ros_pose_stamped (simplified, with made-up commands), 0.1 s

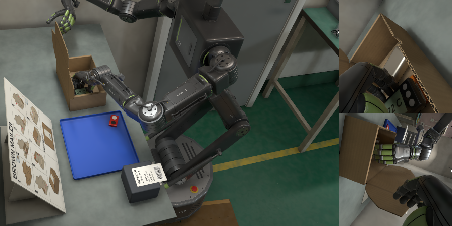R 552 -366 984, 79 44 -42, -49 87 0, 69, tips 15 5 124, 21 89 126, 4 88 125, -12 89 122, -28 91 109. L 484 -103 836, 26 1 -97, -6 100 -1, 48, tips 14 -16 124, 21 -79 126, 4 -77 126, -12 -73 122, -28 -74 109. Base. Camera 776 1087 2112, -36 -58 -73, -92 34 19
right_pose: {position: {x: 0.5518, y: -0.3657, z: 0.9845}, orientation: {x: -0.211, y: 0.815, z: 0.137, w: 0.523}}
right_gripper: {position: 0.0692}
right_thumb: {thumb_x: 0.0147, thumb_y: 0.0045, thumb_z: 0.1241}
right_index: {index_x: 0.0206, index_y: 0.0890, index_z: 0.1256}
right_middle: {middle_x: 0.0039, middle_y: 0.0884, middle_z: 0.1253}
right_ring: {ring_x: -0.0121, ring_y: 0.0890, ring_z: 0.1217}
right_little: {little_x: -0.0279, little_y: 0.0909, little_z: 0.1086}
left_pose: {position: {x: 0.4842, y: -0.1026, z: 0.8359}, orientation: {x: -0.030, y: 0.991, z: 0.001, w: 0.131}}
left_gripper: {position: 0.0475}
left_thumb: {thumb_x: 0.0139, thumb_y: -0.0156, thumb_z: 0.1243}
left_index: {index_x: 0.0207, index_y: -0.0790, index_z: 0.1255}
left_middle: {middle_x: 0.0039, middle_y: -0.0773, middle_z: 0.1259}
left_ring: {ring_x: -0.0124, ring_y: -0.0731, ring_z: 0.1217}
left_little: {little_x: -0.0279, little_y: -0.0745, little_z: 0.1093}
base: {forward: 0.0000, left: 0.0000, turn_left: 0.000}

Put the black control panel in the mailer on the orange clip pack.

right_pose: {position: {x: 0.5519, y: -0.3659, z: 0.9845}, orientation: {x: -0.211, y: 0.815, z: 0.136, w: 0.523}}
right_gripper: {position: 0.0690}
right_thumb: {thumb_x: 0.0147, thumb_y: 0.0047, thumb_z: 0.1241}
right_index: {index_x: 0.0206, index_y: 0.0892, index_z: 0.1256}
right_middle: {middle_x: 0.0040, middle_y: 0.0884, middle_z: 0.1253}
right_ring: {ring_x: -0.0121, ring_y: 0.0887, ring_z: 0.1217}
right_little: {little_x: -0.0277, little_y: 0.0902, little_z: 0.1086}
left_pose: {position: {x: 0.4841, y: -0.1023, z: 0.8308}, orientation: {x: -0.031, y: 0.991, z: 0.001, w: 0.132}}
left_gripper: {position: 0.0325}
left_thumb: {thumb_x: 0.0130, thumb_y: -0.0297, thumb_z: 0.1222}
left_index: {index_x: 0.0207, index_y: -0.0772, index_z: 0.1254}
left_middle: {middle_x: 0.0040, middle_y: -0.0659, middle_z: 0.1231}
left_ring: {ring_x: -0.0124, ring_y: -0.0727, ring_z: 0.1217}
left_little: {little_x: -0.0278, little_y: -0.0743, little_z: 0.1093}
